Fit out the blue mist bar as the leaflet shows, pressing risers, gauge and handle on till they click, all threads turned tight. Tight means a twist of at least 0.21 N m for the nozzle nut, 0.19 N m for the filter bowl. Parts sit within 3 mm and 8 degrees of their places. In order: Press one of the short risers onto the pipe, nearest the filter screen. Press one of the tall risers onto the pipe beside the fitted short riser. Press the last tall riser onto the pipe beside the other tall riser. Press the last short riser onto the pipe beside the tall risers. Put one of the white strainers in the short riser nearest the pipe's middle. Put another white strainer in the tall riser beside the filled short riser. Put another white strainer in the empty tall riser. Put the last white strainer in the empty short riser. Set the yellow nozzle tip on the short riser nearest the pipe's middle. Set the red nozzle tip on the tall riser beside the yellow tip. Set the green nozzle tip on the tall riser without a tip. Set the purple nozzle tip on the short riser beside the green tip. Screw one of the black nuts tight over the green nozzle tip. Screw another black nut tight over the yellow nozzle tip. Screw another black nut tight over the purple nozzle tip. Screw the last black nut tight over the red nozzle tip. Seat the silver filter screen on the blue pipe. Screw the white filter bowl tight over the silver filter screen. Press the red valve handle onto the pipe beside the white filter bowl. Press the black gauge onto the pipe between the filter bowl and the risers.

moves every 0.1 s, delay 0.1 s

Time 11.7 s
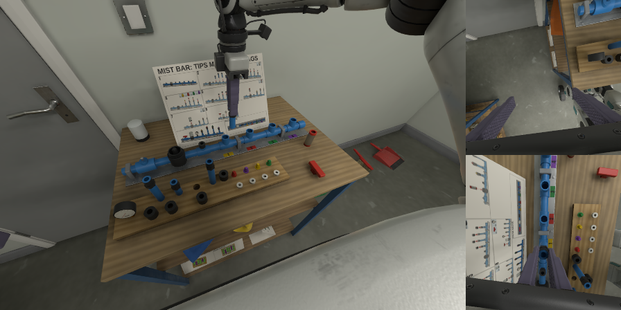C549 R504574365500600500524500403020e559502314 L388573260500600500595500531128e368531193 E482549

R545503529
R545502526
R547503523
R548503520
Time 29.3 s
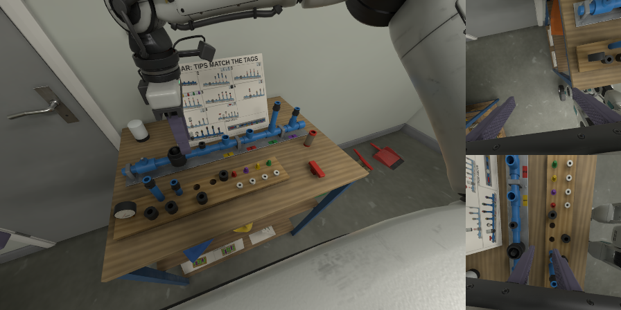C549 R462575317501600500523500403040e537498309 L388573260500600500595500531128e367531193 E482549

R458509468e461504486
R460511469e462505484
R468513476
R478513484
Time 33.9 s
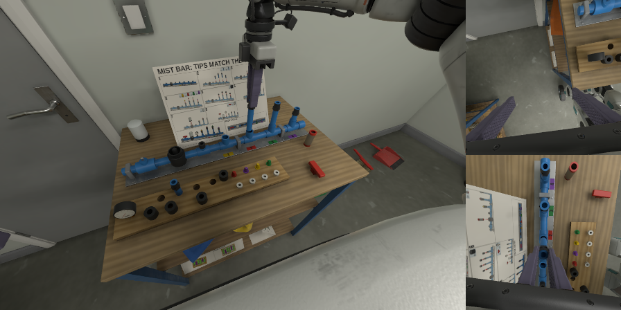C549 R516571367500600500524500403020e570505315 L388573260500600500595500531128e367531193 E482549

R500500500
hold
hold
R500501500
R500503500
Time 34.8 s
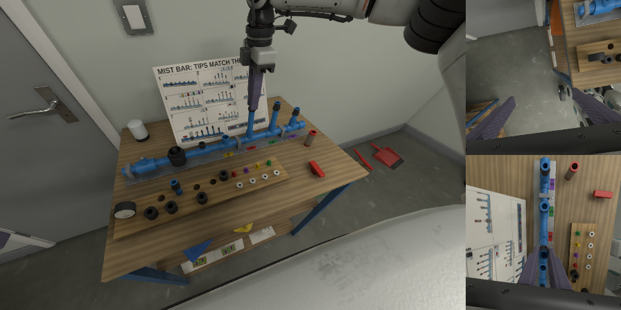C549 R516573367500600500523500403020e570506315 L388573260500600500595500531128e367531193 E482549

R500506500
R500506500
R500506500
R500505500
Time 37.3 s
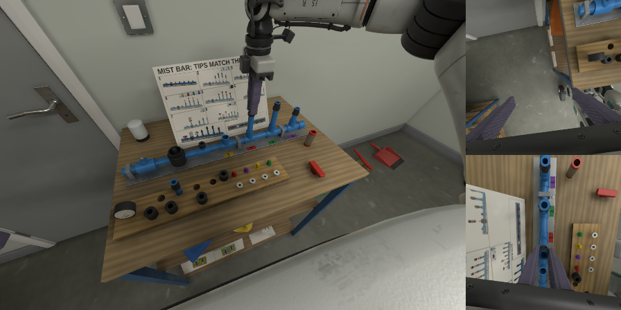C549 R516577367500600500523500403024e571508316 L388573260500600500595500531128e367531193 E482549

R500500500
hold
R501501500
hold
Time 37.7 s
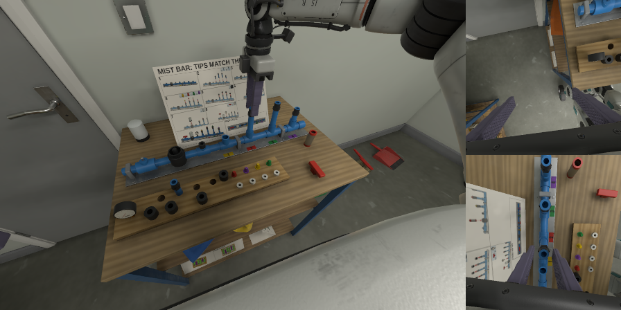C549 R516577367500600500524500403040e571508316 L388573260500600500595500531128e367531193 E482549

R500499500
R500491500
R498483498
R493482493
R486486486
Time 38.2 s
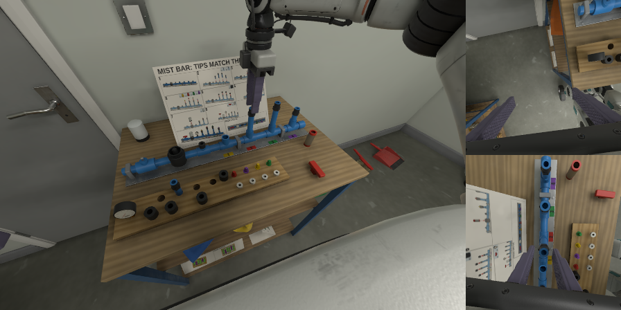C549 R515572367500600500524500403040e570505315 L388573260500600500595500531128e367531193 E482549

R477494477
R470501469
R466507466
R465510466e485493498
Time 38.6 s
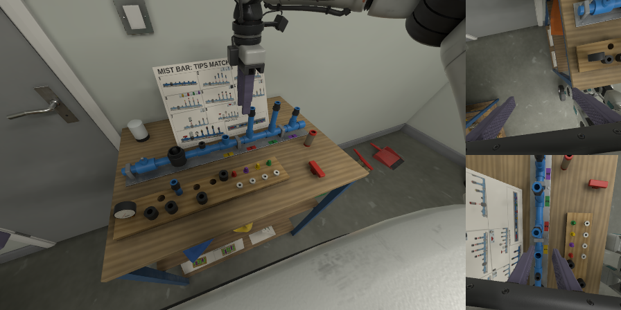C549 R502571354500600501524501403040e566503314 L388573260500600500595500531128e367531193 E482549

R466512466
R467512466
R466512466
R466512466
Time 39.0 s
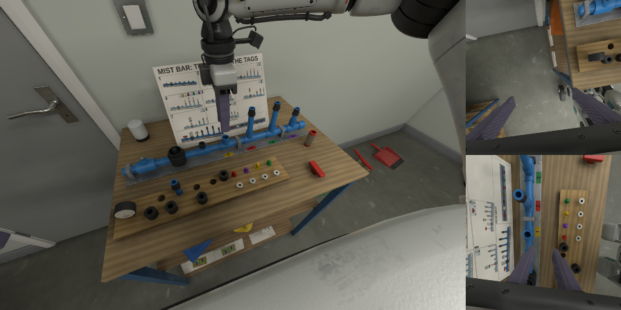C549 R489576340501600501524500403040e557501314 L388573260500600500595500531128e367531193 E482549

R466513466
R466513467e473498496
R467513467
R467513466
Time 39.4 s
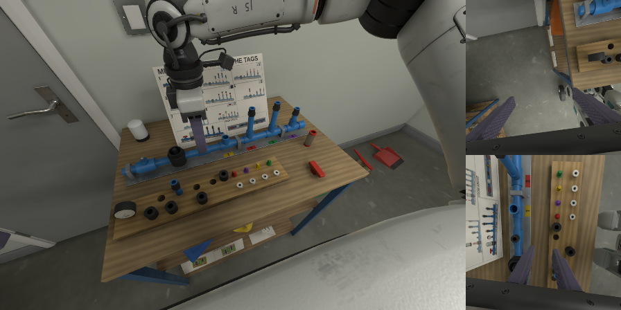C549 R472582323501600501524500403040e544500312 L388573260500600500595500531128e367531193 E482549

R467516467
R469518470
R477519477
R486518486
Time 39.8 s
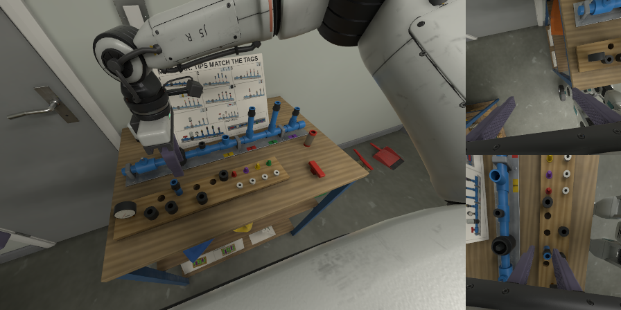C549 R459590310501600500524500403040e531503310 L388573260500600500595500531128e368531193 E482549

R494511494
hold
hold
hold
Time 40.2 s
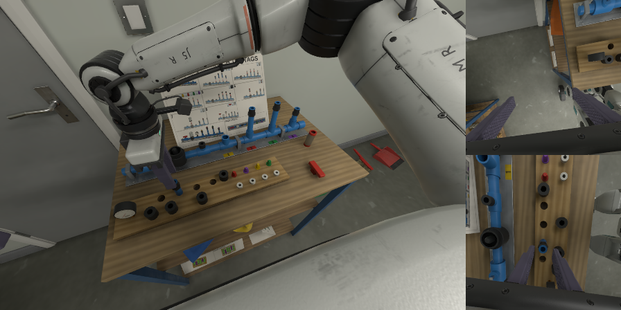C549 R457593309500600500524500403040e529505310 L388573260500600500595500531128e367531193 E482549

R500508501
R500516502
R500518501
R500515500
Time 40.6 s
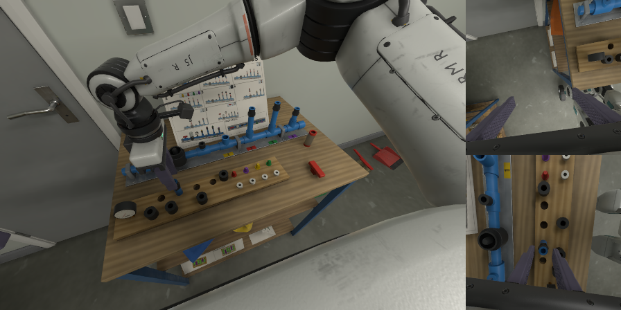C549 R457597309500600500524500403040e528508310 L388573260500600500595500531128e367531193 E482549

R500509500
R500503500
hold
R500500500500500500460
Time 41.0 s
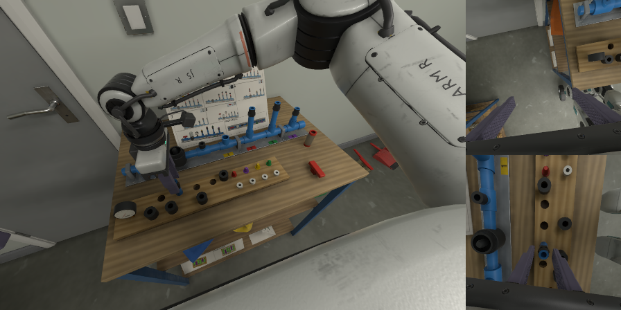C549 R457601309500600500524500403040e528509311 L388573260500600500595500531128e367531193 E482549

hold
hold
hold
hold
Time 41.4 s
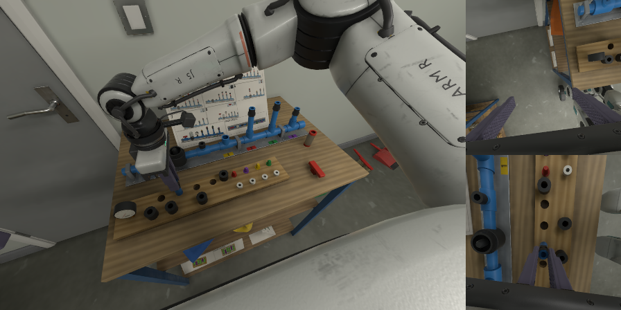C549 R457601309500600500524500403020e528509311 L388573260500600500595500531128e367531193 E482549

hold
R500498500
R500491500
R501484502e504489497
R506480508
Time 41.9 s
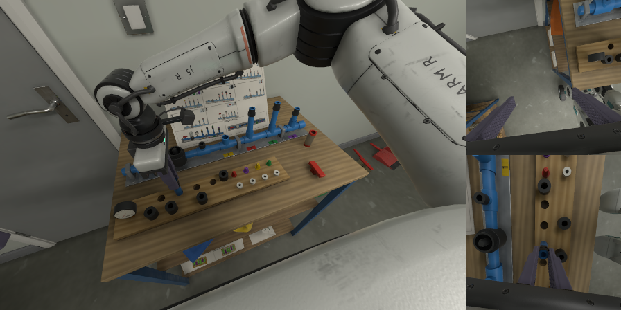C549 R457597309500600500524500403020e529506310 L388573260500600500595500531128e367531193 E482549

R512479516
R519481526
R524484534
R527486538
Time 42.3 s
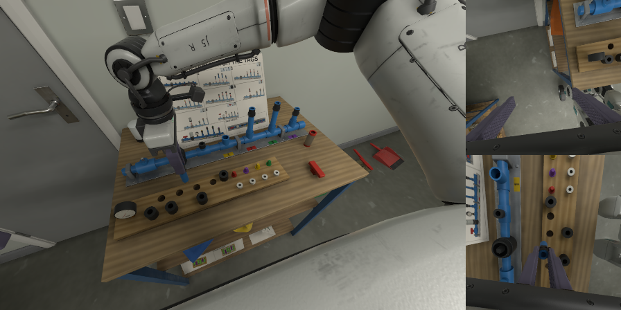C549 R465588320500600500524500403020e538504312 L388573260500600500595500531128e367531193 E482549

R527488538
R527489538
R528489538
R527489538
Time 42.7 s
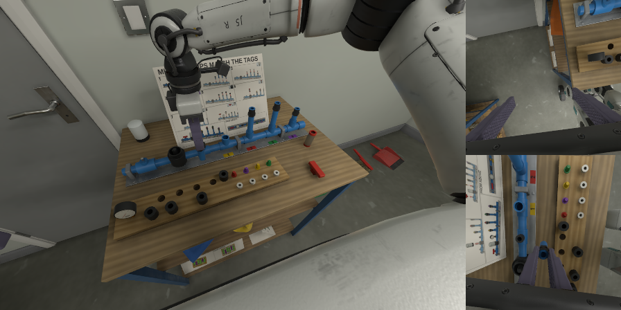C549 R478583337500600500524500403020e549505315 L388573260500600500595500531128e368531192 E482549

R527489538
R527492538e513502501
R526496536e509504502
R518503526e507506502
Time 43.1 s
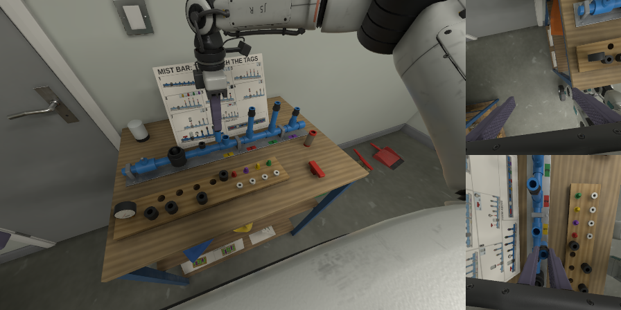C549 R491580356500600500524500403020e554506316 L388573260500600500595500531128e367531193 E482549

R511510516e503507503
R505508508e501505502
Re501501500
hold
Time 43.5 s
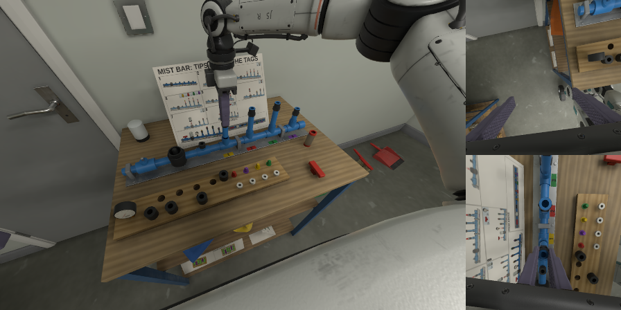C549 R493582358500600500524500403020e555509317 L388573260500600500595500531128e367531193 E482549

hold
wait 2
R499501500
R499503500
R500505500
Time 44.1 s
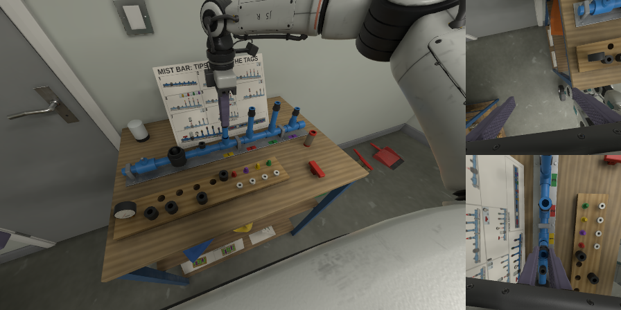C549 R492583358500600500524500403020e555509317 L388573260500600500595500531128e367531193 E482549

R500505500
R500505500
R500505500
R500506500
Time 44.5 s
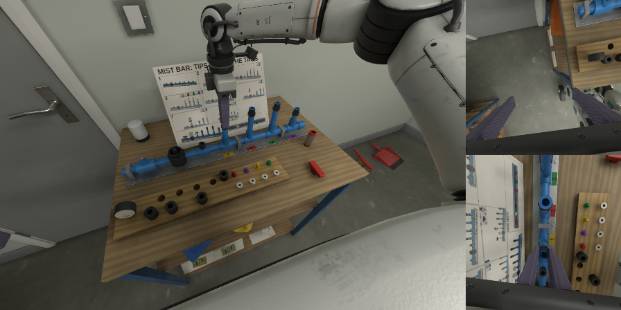C549 R492585358500600500524500403020e555510318 L388573260500600500595500531128e367531193 E482549

R500506500
R500505500
R500505500
R500506500
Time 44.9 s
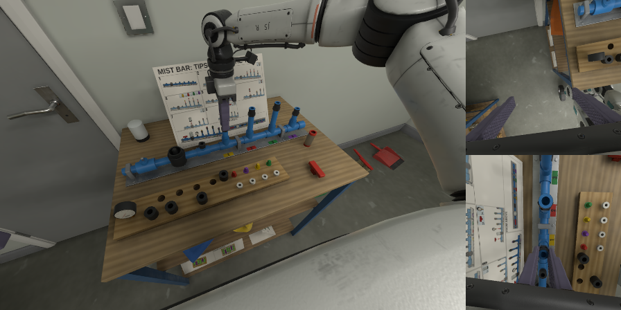C549 R492588358500600500524500403020e555511318 L388573260500600500595500531128e367531193 E482549

R500506500
R500505500
R500508500
R500510500
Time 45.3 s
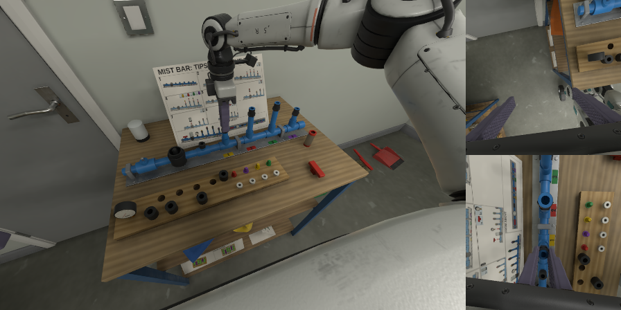C549 R492589359500600501524501403020e555511319 L388573260500600500595500531128e367531193 E482549

R500513500
R500501501
hold
hold
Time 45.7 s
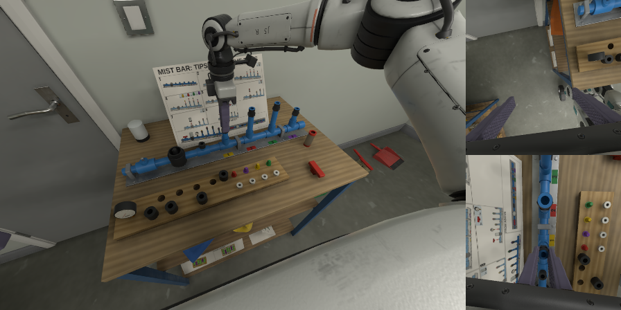C549 R492589358500600500524500403020e555511318 L388573260500600500595500531128e367531193 E482549

hold
hold
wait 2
R499499500500500501500
R499497500
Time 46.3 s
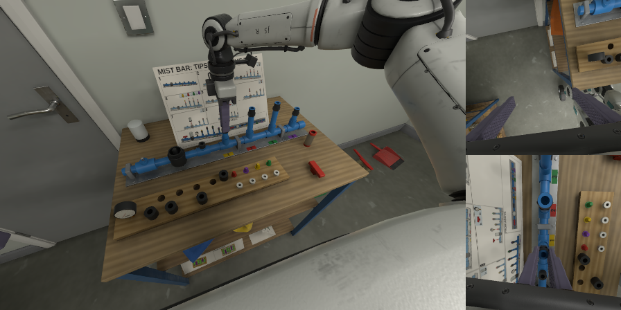C549 R492589358500600500524500403020e555511318 L388573260500600500595500531128e367531193 E482549

hold
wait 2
R499498500500500500520
R499499500
hold
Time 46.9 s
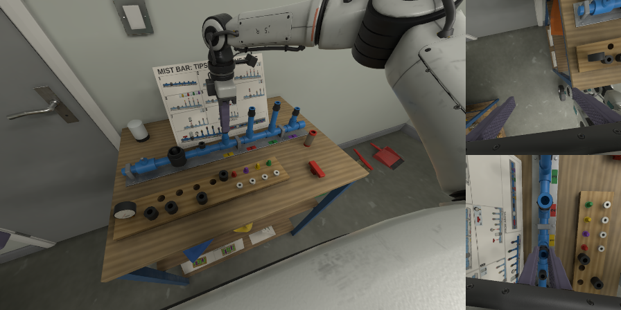C549 R492589358501600500524500403020e555511318 L388573260500600500595500531128e367531193 E482549

R500500500
hold
hold
hold
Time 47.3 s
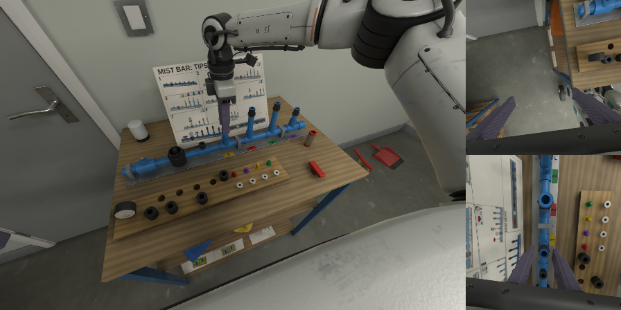C549 R492588358500600500524500403040e555511318 L388573260500600500595500531128e367531193 E482549

R501499500
R501491500
R500482498
R502479491
R506482481500500500494
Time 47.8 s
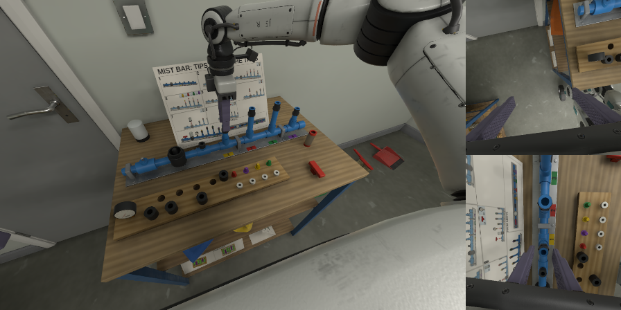C549 R492583357500600500524500403040e556508317 L388573260500600500595500531128e367531193 E482549

R509492468
R512503458
R513511453e526490493
R513516452e523493494
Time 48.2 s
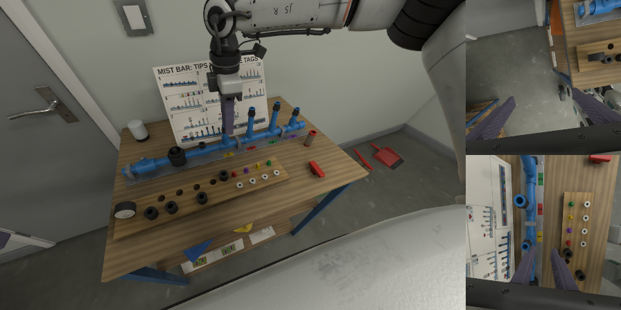C549 R497582339500600501524501403034e568503314 L388573260500600500595500531128e367531193 E482549

R513521453e519498496
R513525456e515501497
R512531460e509504500
R510535466e503507503
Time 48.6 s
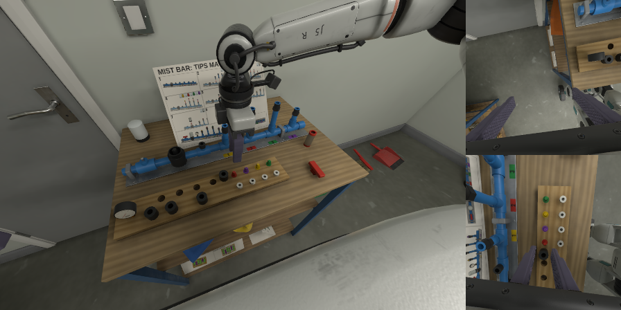C549 R503593320500600501524501403034e574503313 L388573260500600500595500531128e367531193 E482549

R506533478e499510505
R502528489e496512506
R501516496e497506503
hold
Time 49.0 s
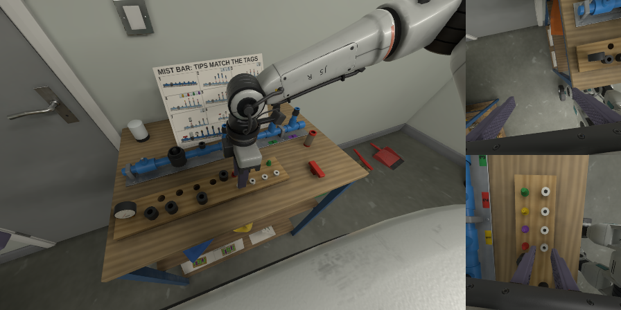C549 R505605313500600500524500403034e573507315 L388573260500600500595500531128e367531193 E482549

hold
hold
hold
R500506501
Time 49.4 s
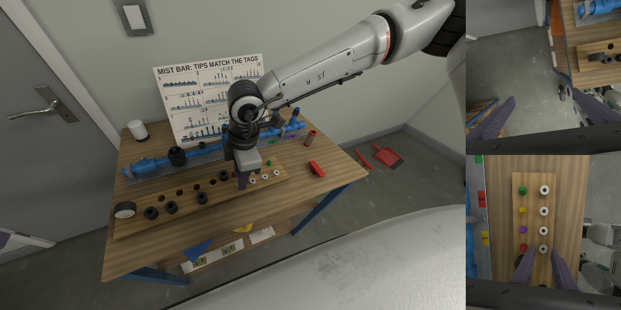C549 R505605313500600500524500403034e573506315 L388573260500600500595500531128e367531193 E482549

R500513501
R500515500
R500513500
R500507500
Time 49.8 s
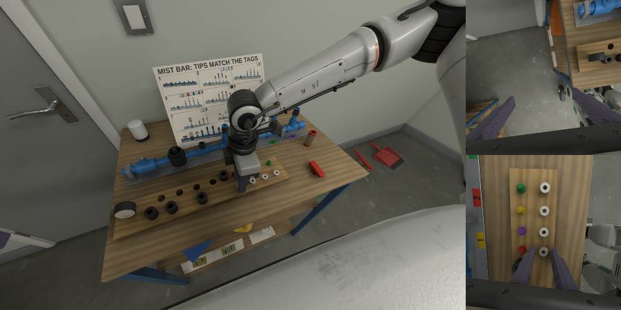C549 R505611314500600500524500403034e572509316 L388573260500600500595500531128e367531193 E482549

hold
hold
R500500500500500500466
hold
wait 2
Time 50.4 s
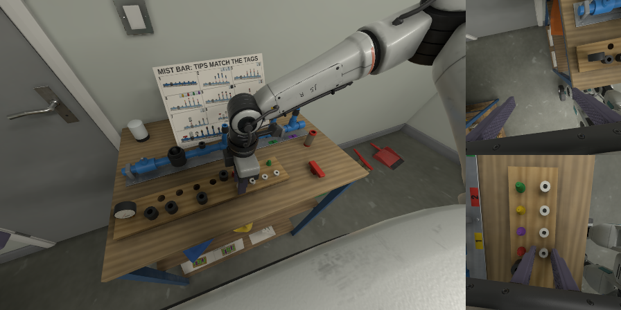C549 R505611314500600500524500403023e572509316 L388573260500600500595500531128e367531193 E482549

hold
hold
R500498500
R500491500
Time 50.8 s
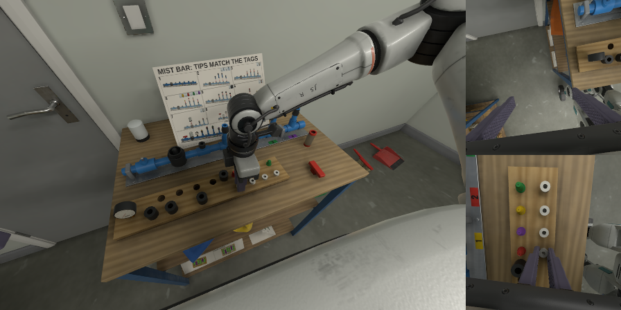C549 R505611314500600500524500403018e572509316 L388573260500600500595500531128e367531193 E482549

R500481501
R498470507
R495462515
R493462525e500487494
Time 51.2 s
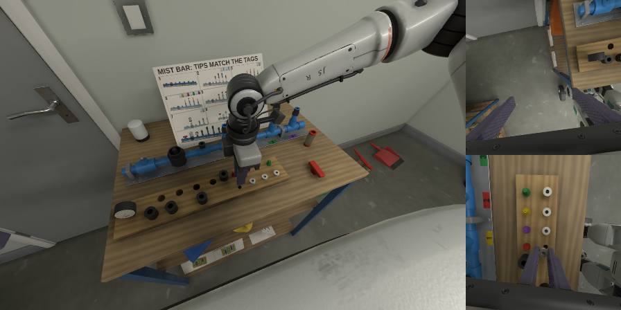C549 R503596319500600500524500403018e574505314 L388573260500600500595500531128e367531193 E482549

R491465534
R489469539
R488473542500500500500
R488476544
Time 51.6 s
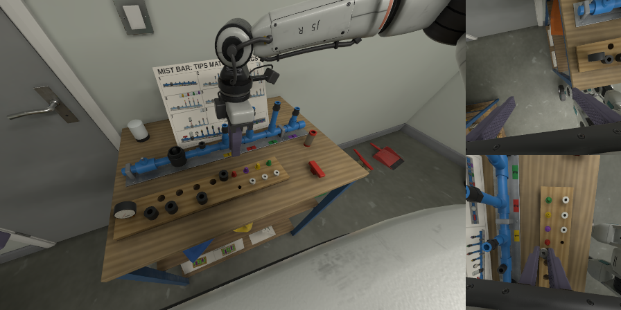C549 R499584334500600499524499403018e570503314 L388573260500600500595500531128e367531193 E482549

R487478545
R487483545
R488489543e471505504
R492501532e478506503
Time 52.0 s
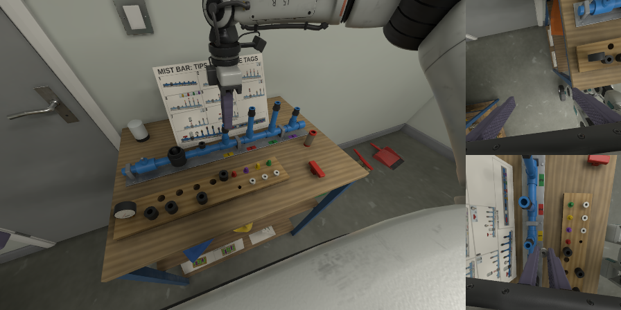C549 R494576353500600499524499403018e558505316 L388573260500600500595500531128e367531193 E482549

R495510519
R498509509
hold
hold
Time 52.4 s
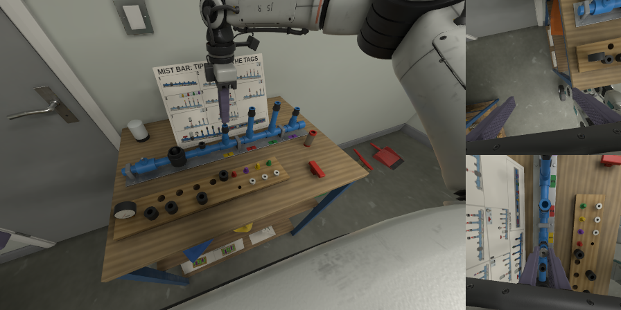C549 R492579358500600500524500403018e555508317 L388573260500600500595500531128e367531193 E482549

hold
hold
R500502500
R500503500
R500504500
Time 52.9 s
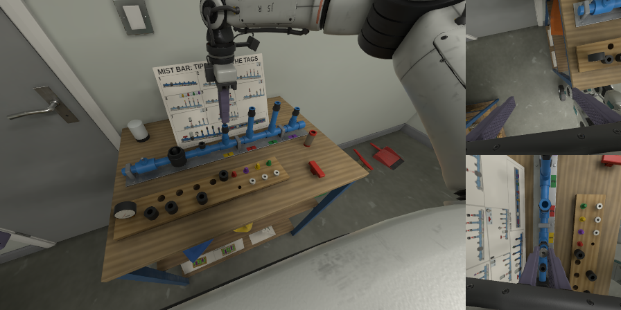C549 R492580358500600500524500403018e555508317 L388573260500600500595500531128e367531193 E482549

R500505500
R500506500
R500506500
R500506499
